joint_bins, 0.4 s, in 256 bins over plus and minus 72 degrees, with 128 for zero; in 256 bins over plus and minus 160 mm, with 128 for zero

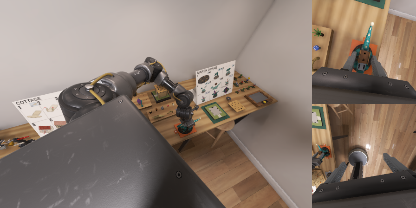R joints 131 33 -122 104 -75 30 156, 513 -280 449, 0 0 -100, 0 -100 0, 110. L joints 69 33 -105 108 -50 -43 -46, 497 172 88, 39 -13 -91, -31 -95 0, 44. Torso joints 923. Base. Head 50 53. Camera 98 57 761, 39 47 -80, 77 -64 0

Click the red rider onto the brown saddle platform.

128 128 128 128 128 128 128 255 131 131 129 136 121 128 136 103 128 128 128 128 128 128
